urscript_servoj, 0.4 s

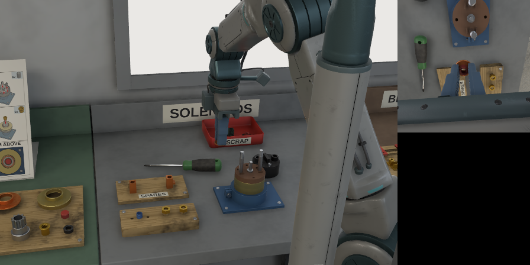R joints -53 23 -36 103 16 59 92, 496 194 164, 0 0 -100, -99 -14 0, 14. Torso joints 497. Base. Camera -546 326 730, 88 -7 -47, -6 -100 3
servoj([-0.9178, 0.3974, -0.6330, 1.7990, 0.2748, 1.0310, 1.6059])
rq_move(223)
set_torso([0.497])
set_base([0.000, 0.000, 0.0000])

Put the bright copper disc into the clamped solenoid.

servoj([-0.8428, 0.3262, -0.6637, 1.9092, 0.2402, 0.9863, 1.4977])
rq_move(255)
set_base([0.000, 0.000, -0.0003])
